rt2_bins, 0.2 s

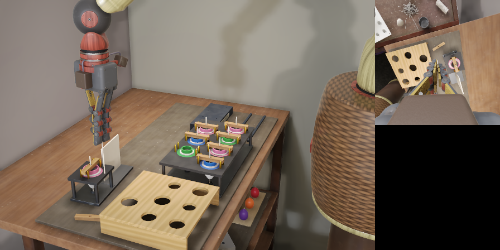R 657 356 224, 0 5 -100, 98 -21 -1, 1. Base. Camera 89 1158 687, 36 -84 -41, -92 -39 0

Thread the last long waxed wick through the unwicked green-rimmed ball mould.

0 120 110 128 126 128 101 255 128 128 128
